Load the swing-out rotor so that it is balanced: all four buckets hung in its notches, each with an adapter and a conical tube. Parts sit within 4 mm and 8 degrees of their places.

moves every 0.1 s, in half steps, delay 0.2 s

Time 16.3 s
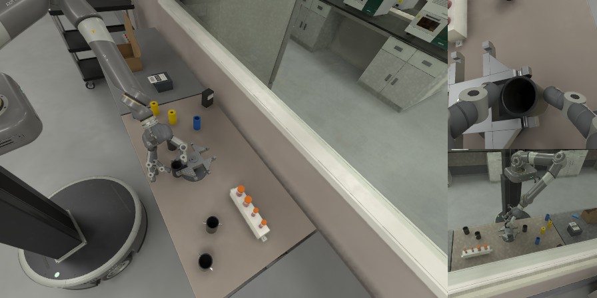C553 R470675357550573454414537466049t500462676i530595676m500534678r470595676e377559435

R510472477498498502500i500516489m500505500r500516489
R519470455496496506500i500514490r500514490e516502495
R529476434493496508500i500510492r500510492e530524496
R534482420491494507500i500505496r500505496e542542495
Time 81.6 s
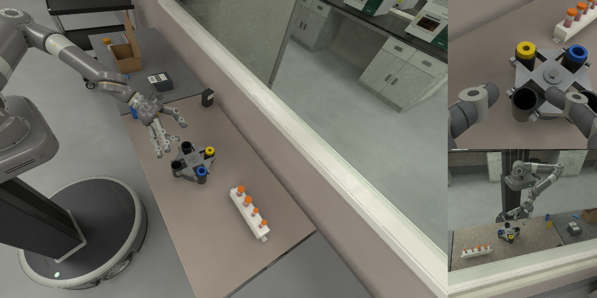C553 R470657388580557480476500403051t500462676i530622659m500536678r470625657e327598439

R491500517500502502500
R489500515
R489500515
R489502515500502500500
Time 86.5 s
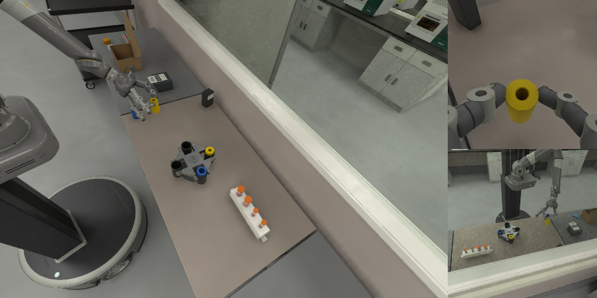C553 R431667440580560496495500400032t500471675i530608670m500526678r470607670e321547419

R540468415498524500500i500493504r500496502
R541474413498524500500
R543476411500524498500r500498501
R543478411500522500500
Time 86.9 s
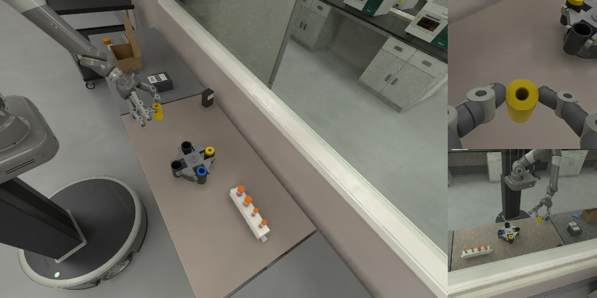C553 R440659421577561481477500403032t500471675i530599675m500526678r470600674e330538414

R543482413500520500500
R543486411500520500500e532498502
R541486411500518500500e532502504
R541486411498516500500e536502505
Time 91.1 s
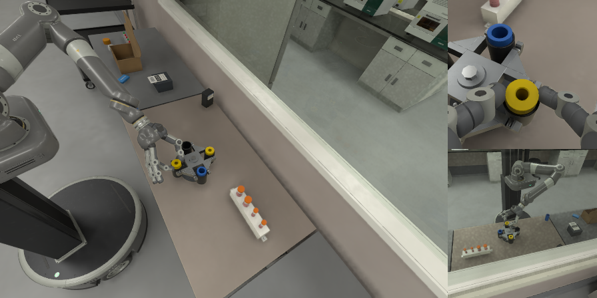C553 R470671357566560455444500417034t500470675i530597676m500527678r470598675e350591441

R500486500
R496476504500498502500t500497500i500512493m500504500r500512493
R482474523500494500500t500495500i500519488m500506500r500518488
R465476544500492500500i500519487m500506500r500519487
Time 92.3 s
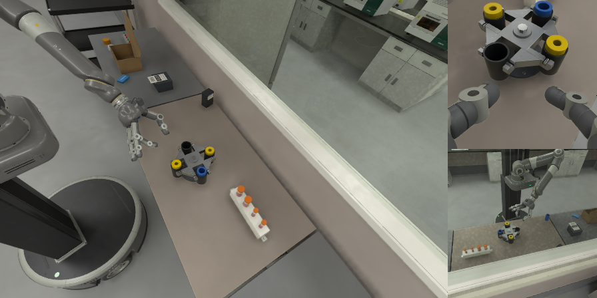C553 R449664384573561469461500408051t500462676i530624658m500536678r470623658e321566430

R440508578500484500500e475450458
R438508578500484500500e471466464
R438508578500484502500e474472468
R440510578500484502500e478478472
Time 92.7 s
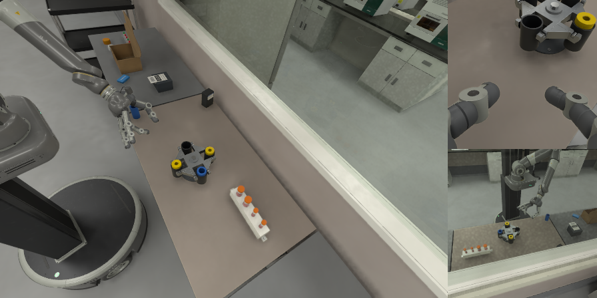C553 R435665401577560478472500404051t500462676i530625657m500536678r470624657e315551419

R440512576500484500500e480486478
R440512578500484500500
R440512578500484500500
R440512576500484500500
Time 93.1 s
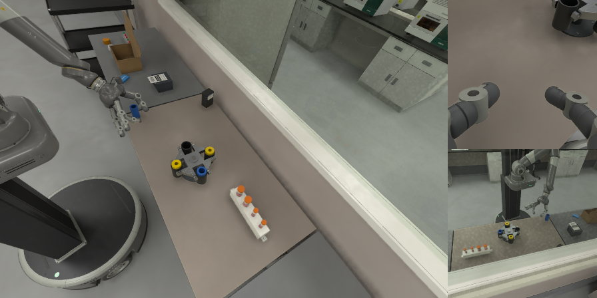C553 R421667419579560487484499401051t500462676i530625657m500536678r470624657e310546413

R449512564502486500500
R458510553502488500500
R471508538500492502500
R480508525500494502500
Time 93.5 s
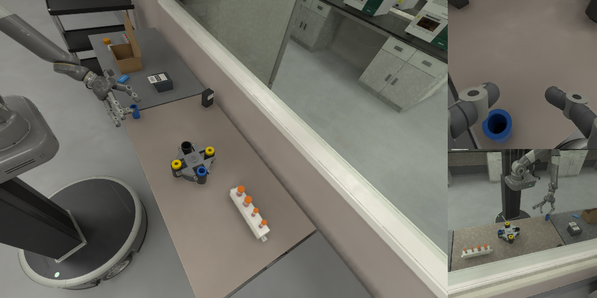C553 R408670435580560496495500400051t500462676i530625657m500536678r470624657e306546410

R491504513
hold
hold
hold
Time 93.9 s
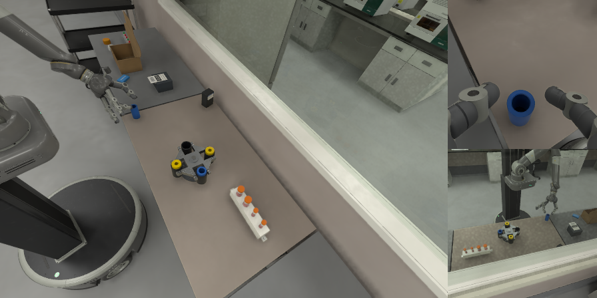C553 R403672441580561500500500400051t500462676i530625657m500536678r470624657e305546410

hold
hold
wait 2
R502514498500500498500e485522509
R502530496t500503500m500496500e479538516
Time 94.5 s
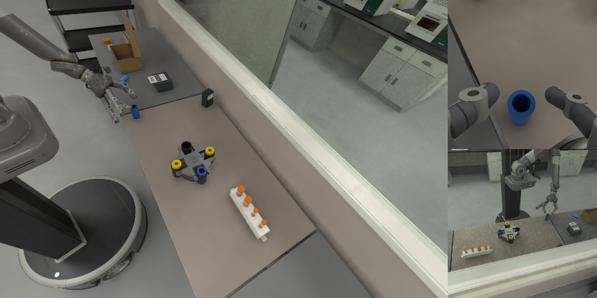C553 R403671441579561500500500400051t500462676i530625657m500536678r470624657e305546410

R500534498t500502500i500499501m500496499r500500501e483540519
R500532500t500503500i500501500m500497500r500501500
R500522500500500500500t500504500m500495500
R500512500t500504500
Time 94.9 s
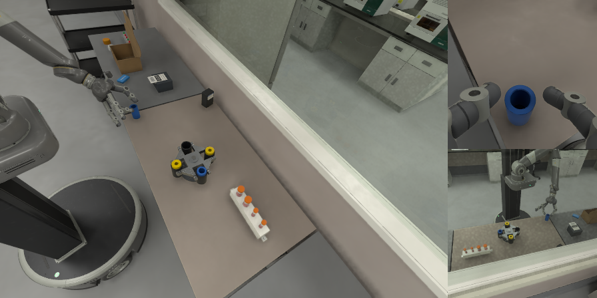C553 R404677441580560500500500400047t500464676i530624657m500533678r470625657e302552413

R500506500t500504500i500499501m500496500
Rt500504500m500496500
Rt500504500m500496500
Rt500504500m500496500
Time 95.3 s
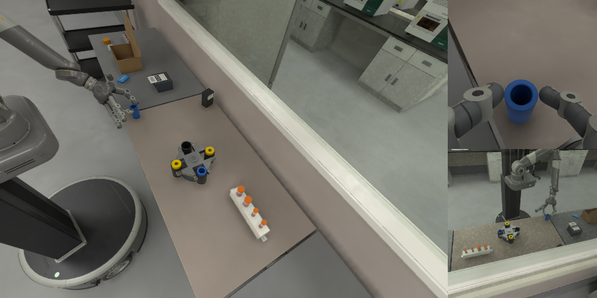C553 R404680441580560500500500400038t500468676i530624657m500529678r470624658e301556415

Rt500501500m500498500
Rt500504499i500498501m500493498r500499500
R500498498t500507498i500494505m500487496r500495504
R500484498t500509497i500492506m500485495r500492507
R504468496t500510497i500492506r500493506
R517454487500504500500i500492506m500486496r500494504
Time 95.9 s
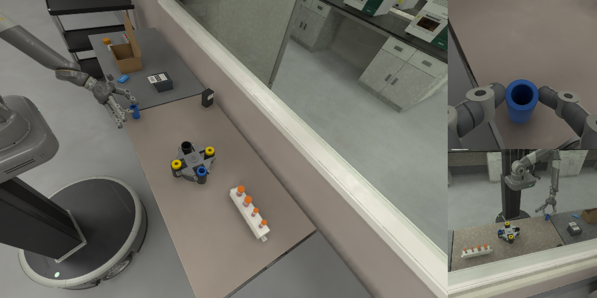C553 R404680441580560500500500400033t500470676i530622659m500526678r470619662e301556415

R530446476500508500500i500492505r500495504
R549444461500512500500i500492505r500497502
R564446451500514500500i500492505
R572454443500516500500i500492505
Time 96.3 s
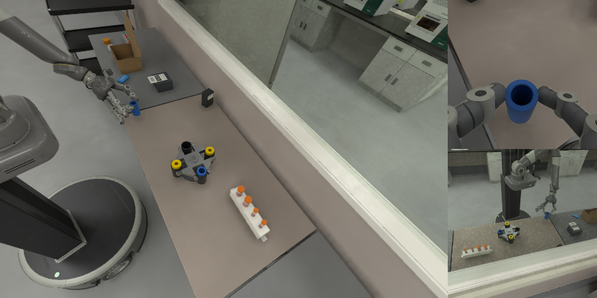C553 R407671438580560498497500400032t500470675i530612666m500526678r470608670e306547411

R575462439500518498500i500492505r500498501e542480501
R577468439500518498500i500492504e542488507
R577472439500518500500i500492504r500497502e547490510
R579476438500520500500i500494503r500496502e551494514
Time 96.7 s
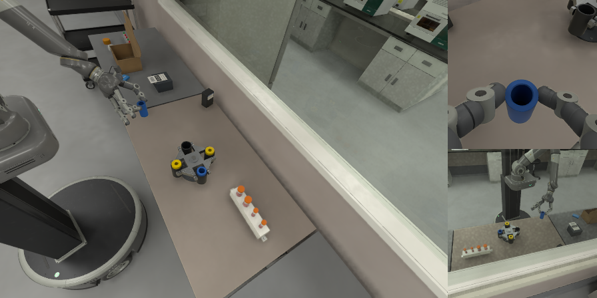C553 R423660426579560488485500401032t500470675i530603672m500526678r470608670e316539409

R579480438500520498500e555498516
R579482438500518498500e559500516
R581484438500518500500r500497501e561502517
R581486438500518500500r500496502e567504517
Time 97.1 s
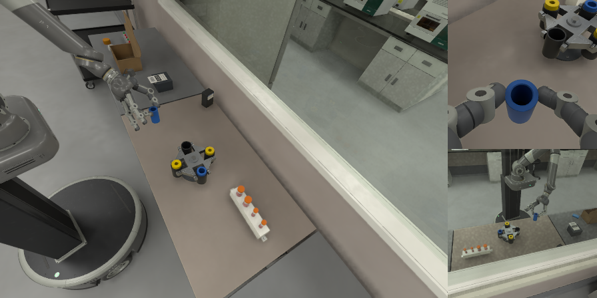C553 R440655412577560477471500404032t500470675i530595676m500526678r470603673e328537412

R581490438500518500500e571506513
R579494436500518500500r500496502e575508514
R579496438500518500500e577510512
R568500447500516498500e570514509
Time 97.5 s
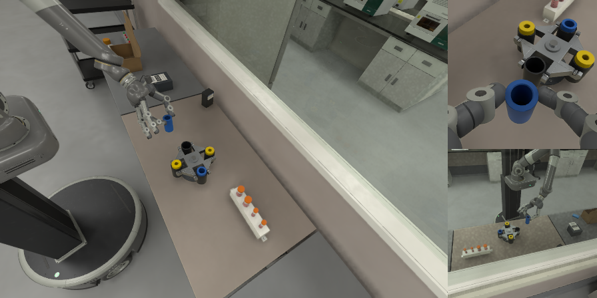C553 R459652398572560466458500409032t500470675i530595676m500526678r470599674e343537416

R553506458500512498500e558516506
R536510471500508500500r500498500e542516507
R523512482500504500500
R511508493
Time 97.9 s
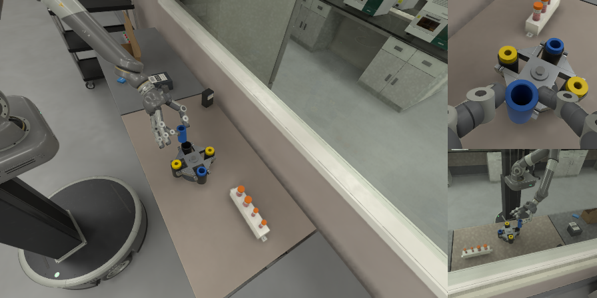C553 R474653386568560457447500415032t500470675i530595676m500526678r470597676e359540418

hold
hold
hold
hold
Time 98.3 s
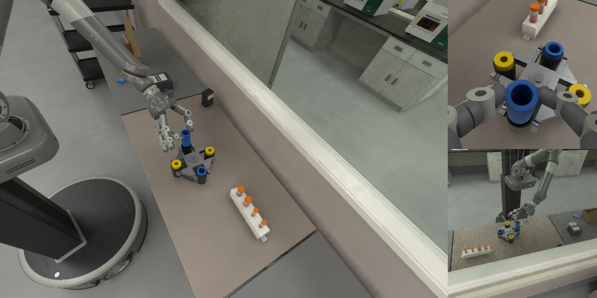C553 R477655383567560456445500416032t500470675i530595676m500526678r470595676e362542419

R500500498
R500504498
R500508500
R500512500
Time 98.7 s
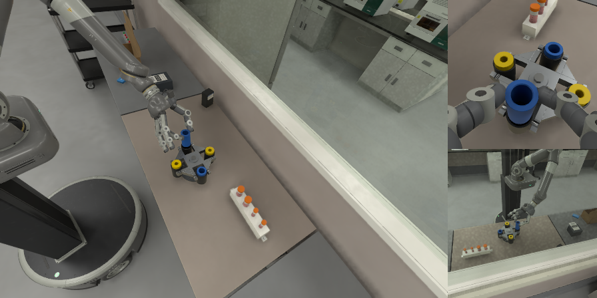C553 R477655383567560456445500416032t500470675i530595676m500526678r470595676e362542419

R500514500
R500518500
R500528500
R498538500
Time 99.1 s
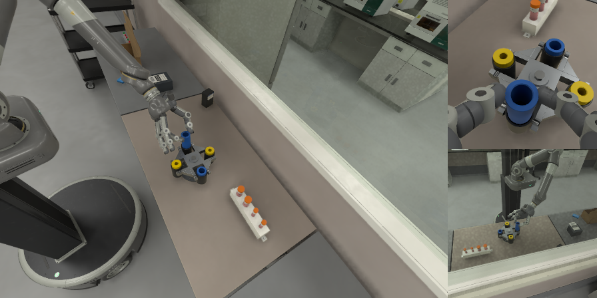C553 R477658383567560456445500416032t500470675i530595676m500526678r470595676e362545421

R498540500
R498534500
R500530498500500502500
R500528500
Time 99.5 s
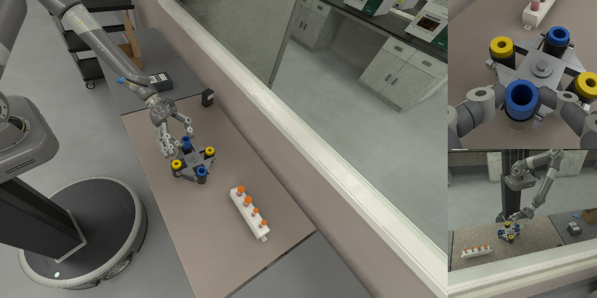C553 R477666383567560456445500416032t500470675i530595676m500526678r470595676e363552426

R500520500
R498510500
hold
R500500500
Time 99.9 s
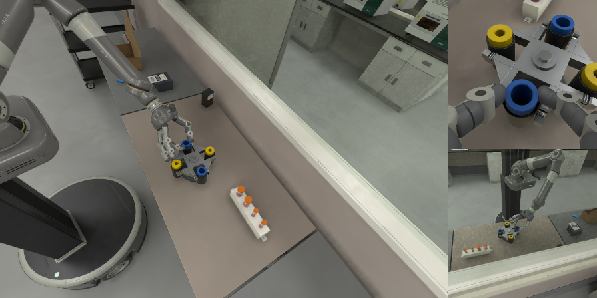C553 R477671383567560456445499416032t500470675i530595676m500526678r470595676e364558429

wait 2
Rt500507498m500490497
Rt500502499m500496499
R500498500t500499500m500501500
R500496500t500498500m500502500
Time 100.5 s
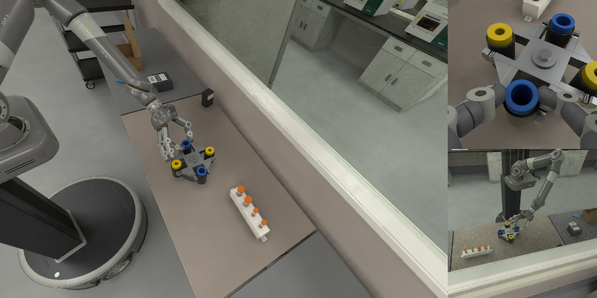C553 R477671383567560456445499416032t500470675i530595676m500526678r470595676e364558429

R500496498t500497500m500503500
R500494498
R500486500i500502499m500503500r500502499
R500476500i500514493r500513493
